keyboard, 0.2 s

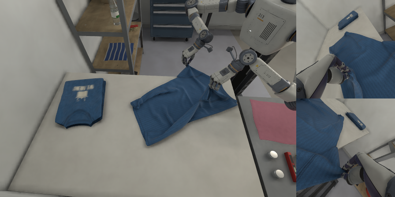R 273 799 822, 1 100 0, -95 1 -30, 1, tips 16 36 124, 22 53 126, 6 53 126, -12 47 122, -27 49 110. L 367 697 537, 1 100 0, 95 -1 30, 0, tips 13 -41 125, 23 -52 126, 4 -51 126, -12 -47 121, -28 -49 110. Base. Camera 1641, -2 84 54, 100 2 0

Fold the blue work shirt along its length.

R> x1 L> a4 f17 w12
